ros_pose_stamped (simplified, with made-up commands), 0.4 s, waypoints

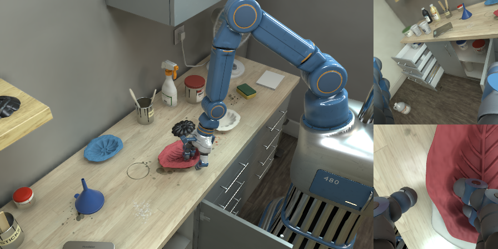R 287 -494 45, 34 -13 -93, -59 -80 -10, 48, tips 0 -33 116, 16 29 118, -15 46 118. L 376 95 331, 51 -83 -23, -82 -39 -42, 115, tips 0 72 116, 15 -71 117, -15 -71 117. Camera 1006 -164 912, -67 -34 -66, -46 89 1
right_pose: {position: {x: 0.2873, y: -0.4941, z: 0.0448}, orientation: {x: 0.931, y: -0.316, z: 0.183, w: 0.008}}
right_gripper: {position: 0.0477}
right_thumb: {thumb_x: 0.0000, thumb_y: -0.0330, thumb_z: 0.1160}
right_index: {index_x: 0.0157, index_y: 0.0290, index_z: 0.1177}
right_middle: {middle_x: -0.0152, middle_y: 0.0456, middle_z: 0.1177}
left_pose: {position: {x: 0.3756, y: 0.0950, z: 0.3308}, orientation: {x: 0.582, y: -0.524, z: 0.596, w: 0.176}}
left_gripper: {position: 0.1146}
left_thumb: {thumb_x: 0.0000, thumb_y: 0.0720, thumb_z: 0.1156}
left_index: {index_x: 0.0152, index_y: -0.0707, index_z: 0.1173}
left_middle: {middle_x: -0.0152, middle_y: -0.0707, middle_z: 0.1173}

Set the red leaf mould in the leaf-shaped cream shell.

right_pose: {position: {x: 0.2886, y: -0.4934, z: 0.0444}, orientation: {x: 0.931, y: -0.316, z: 0.183, w: 0.007}}
right_gripper: {position: 0.0586}
right_thumb: {thumb_x: 0.0000, thumb_y: -0.0432, thumb_z: 0.1161}
right_index: {index_x: 0.0156, index_y: 0.0423, index_z: 0.1179}
right_middle: {middle_x: -0.0152, middle_y: 0.0413, middle_z: 0.1173}
left_pose: {position: {x: 0.3755, y: 0.0949, z: 0.3309}, orientation: {x: 0.582, y: -0.524, z: 0.596, w: 0.176}}
